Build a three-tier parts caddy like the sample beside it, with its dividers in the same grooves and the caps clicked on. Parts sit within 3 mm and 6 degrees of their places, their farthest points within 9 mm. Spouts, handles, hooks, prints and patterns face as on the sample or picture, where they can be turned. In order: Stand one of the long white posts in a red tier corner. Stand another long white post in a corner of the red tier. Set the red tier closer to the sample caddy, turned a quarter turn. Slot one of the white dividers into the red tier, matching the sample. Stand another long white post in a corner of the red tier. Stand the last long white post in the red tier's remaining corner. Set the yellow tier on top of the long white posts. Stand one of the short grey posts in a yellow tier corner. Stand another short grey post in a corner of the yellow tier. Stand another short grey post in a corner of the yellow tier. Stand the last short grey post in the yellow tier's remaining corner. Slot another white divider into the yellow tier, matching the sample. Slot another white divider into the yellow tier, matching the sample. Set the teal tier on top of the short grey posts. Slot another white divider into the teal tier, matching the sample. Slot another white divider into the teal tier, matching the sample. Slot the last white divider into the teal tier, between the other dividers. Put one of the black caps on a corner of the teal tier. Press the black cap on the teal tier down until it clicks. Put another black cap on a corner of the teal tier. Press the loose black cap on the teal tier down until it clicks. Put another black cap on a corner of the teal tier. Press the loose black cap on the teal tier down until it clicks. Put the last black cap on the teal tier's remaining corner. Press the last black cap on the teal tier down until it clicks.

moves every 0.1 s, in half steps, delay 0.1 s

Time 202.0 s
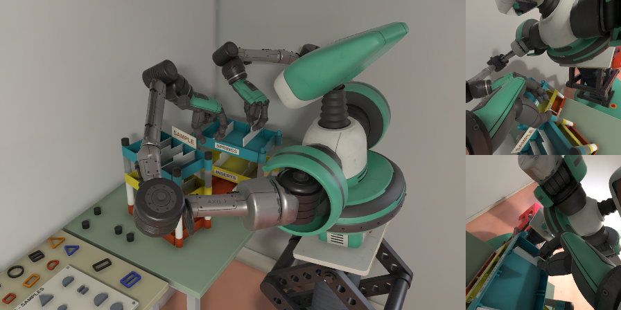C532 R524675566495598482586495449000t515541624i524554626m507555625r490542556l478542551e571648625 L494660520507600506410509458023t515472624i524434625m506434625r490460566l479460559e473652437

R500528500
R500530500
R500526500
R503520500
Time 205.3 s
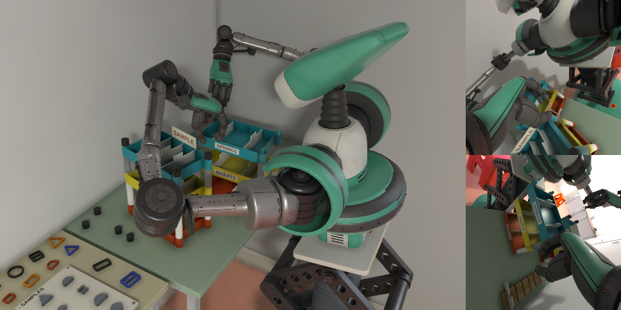C532 R496685619475597496518500402021t515529625i523565626m507565626r490540566l478539559e578652627 L494661520507600506410509458023t515472624i524434625m506434625r490460566l479460559e473652437

R437576531502538507500
R437576529502538507500
R438576527500538506500e477522495
R440578526500538506500e476522494
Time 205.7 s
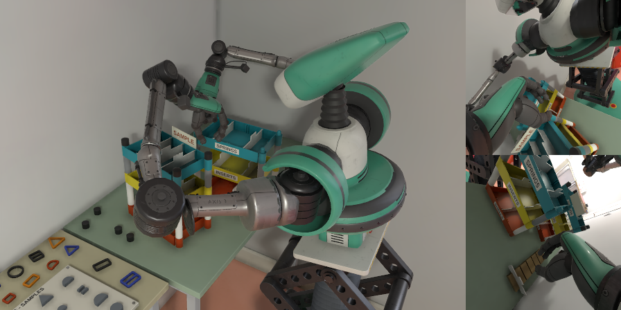C532 R483699627472596503491501400021t515529625i523565626m507565626r490540566l478539559e575657627 L494661520507600506410509458023t515472624i524434625m506434625r490460566l479460559e473652437

R441580524503538506500
R443582523503538506500
R451586520502536507500
R459584514502534507500
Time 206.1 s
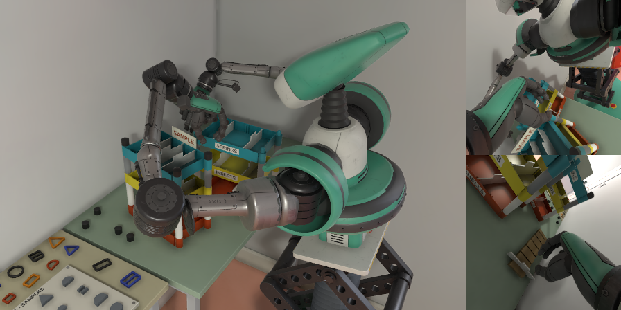C532 R472716633471595512465501406021t515529625i523565626m507565626r490540566l478539559e569662625 L494661520507600506410509458023t515472624i524434625m506434625r490460566l479460559e473652437

R475570506502524504500
R487550499500514503500
R496526499e501506499
R500510497
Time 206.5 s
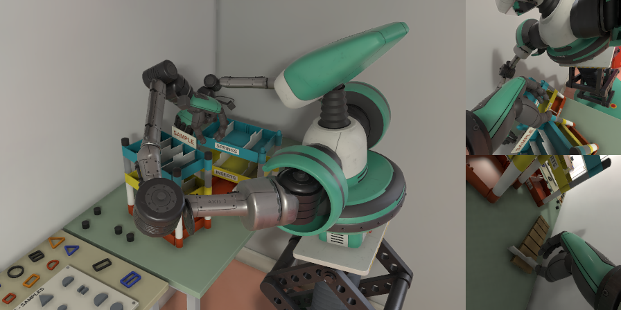C532 R468729635471594516452500413021t515529625i523565626m507565626r490540566l478539559e567669623 L494661520507600506410509458023t515472624i524434625m506434625r490460566l479460559e473652437

R499500499501500501500
R500500497
hold
R500502500t500504500i500496500m500496500
R500514500t500506500i500494500m500494500
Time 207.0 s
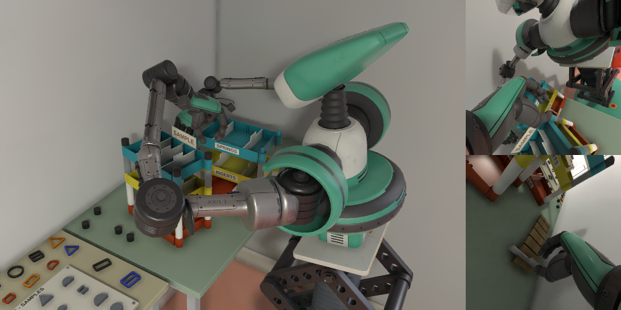C532 R468729634471594517451500413020t515529625i523565626m507564626r490540566l478539559e568668624 L494661520507600506410509458023t515472624i524434625m506434625r490460566l479460559e473652437

R501528499i500494500m500494500
R501532499t500505500i500493500m500493500
R500526500t500505500i500493500m500494500
R499516499t500505499i500493499m500493499
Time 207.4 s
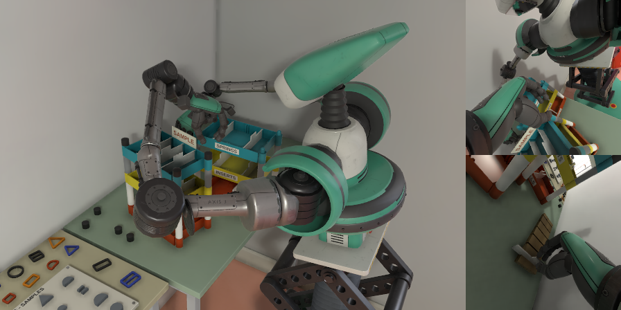C532 R468734635471594517451500413006t515536625i524557626m507556626r490540566l478539559e567671623 L494661520507600506410509458023t515472624i524434625m506434625r490460566l479460559e473652437

Rt500505500i500495499
Rt500503499i500498499m499498499
Rt501508497i499497498m499497498r500500499l501500499
Rt502512495i498495498m499495497r500500497l501500497
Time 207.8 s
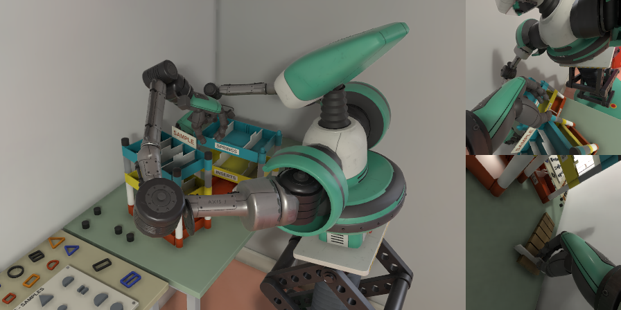C532 R467735634471594517451500413000t515538625i524553626m507553626r490540566l478539559e566671623 L494661520507600506410509458023t515472624i524434625m506434625r490460566l479460559e473652437

R501498501t502512496i498494498
R500486500r500500497
R500472500500498500500r500500497l501501498
R501454499500492500500t501511496l501501498
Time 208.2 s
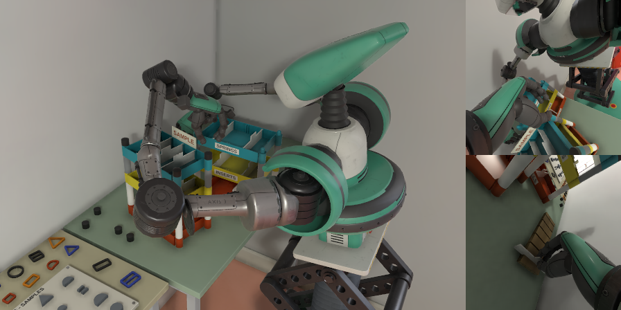C532 R468735634471594517451500413000t515539624i523553626m506553625r490540563l479539556e567671623 L494661520507600506410509458023t515472624i524434625m506434625r490460566l479460559e473652437

R503438497500482500500r500500497l500501498
R507420496500472500500e489466500
R511406491500464500500r500501497l500500498e486460498
R518400484500462500500e490460499
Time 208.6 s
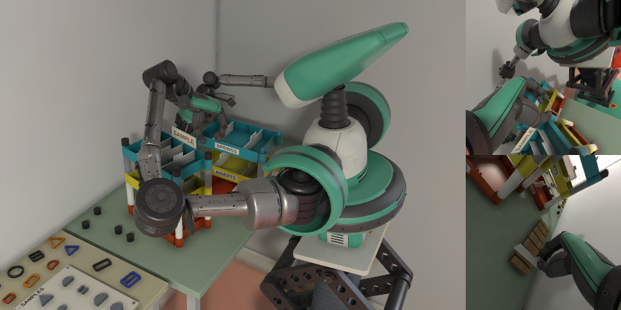C532 R468723634469594513462500408000t515539624i523553626m506553625r490540560l479540554e566667623 L494661520507600506410509458023t515472624i524434625m506434625r490460566l479460559e473652437

R525400477500460500500r500501498l500501498e493462499
R532406472500460500500e499464501
R537410466499460499500
R544416459500460497500r500501499l500501499
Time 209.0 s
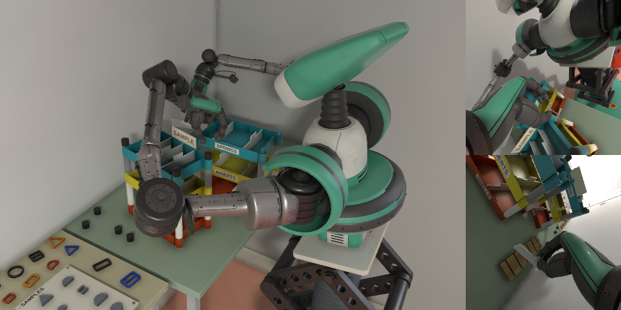C532 R473704629466594505488501401000t515539624i523553626m506553625r490541557l478541552e565659623 L494661520507600506410509458023t515472624i524434625m506434625r490460566l479460559e473652437

R547416456500460497500
R550420453500460500500
R550420453499460499500r499501499e516470501
R551422452499460499500
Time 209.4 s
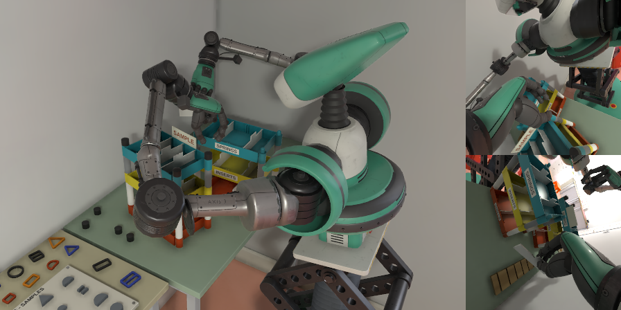C532 R482687621466594496516501401000t515539624i523553626m506553625r490542556l478542551e568654624 L494661520507600506410509458023t515472624i524434625m506434625r490460566l479460559e473652437

R550422451499460499500
R551428446499460499500
R551434441501460499500
R552444431501460499500e508482500
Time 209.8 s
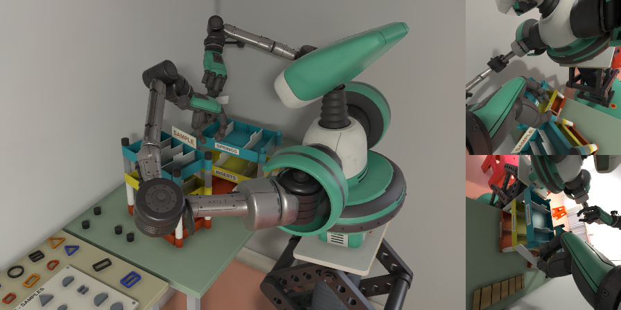C532 R492671610469594487542501409000t515539624i523553626m506553625r490543556l478542551e570648625 L494661520507600506410509458023t515472624i524434625m506434625r490460566l479460559e473652437

R552456422499460499500e508484500
R550474415499460499500e506490500
R549486411499460499500
R546504408499460499500
